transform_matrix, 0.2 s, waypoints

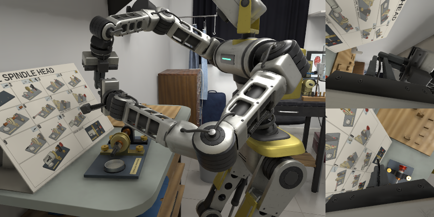R 556 -81 1095, 19 -40 -90, -93 -37 -3, 4. L 545 -51 1084, 36 -92 11, -7 9 99, 17. Base. Camera 434 789 1229, -12 -96 -26, -99 13 -2
right matrix: 0.316 -0.930 0.187 0.556 -0.839 -0.366 -0.403 -0.081 0.443 -0.029 -0.896 1.095; gripper: 0.004
left matrix: 0.929 -0.071 0.365 0.545 0.370 0.087 -0.925 -0.051 0.033 0.994 0.107 1.084; gripper: 0.017
base: 0.000 0.000 0.000

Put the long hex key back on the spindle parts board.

right matrix: 0.316 -0.930 0.186 0.556 -0.839 -0.365 -0.403 -0.081 0.443 -0.029 -0.896 1.095; gripper: 0.000
left matrix: 0.929 -0.071 0.364 0.541 0.369 0.087 -0.925 -0.043 0.034 0.994 0.107 1.083
